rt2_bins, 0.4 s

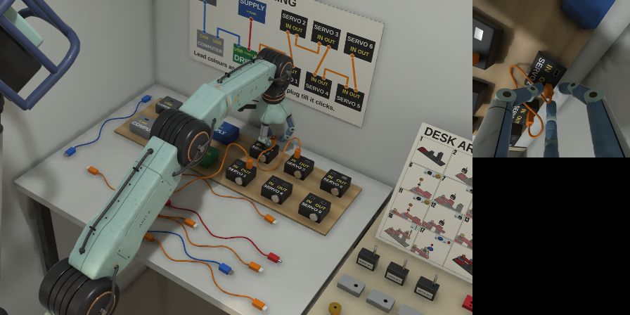R 683 -26 68, 17 0 -98, 98 1 17, 28, tips 0 -22 146, 20 11 147, -19 11 146. Base. Camera -564 -673 1152, 66 40 -64, 56 -83 5

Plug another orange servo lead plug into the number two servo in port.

0 127 128 135 128 128 128 198 128 126 128 129 129 128 126 129 128 128 128 128
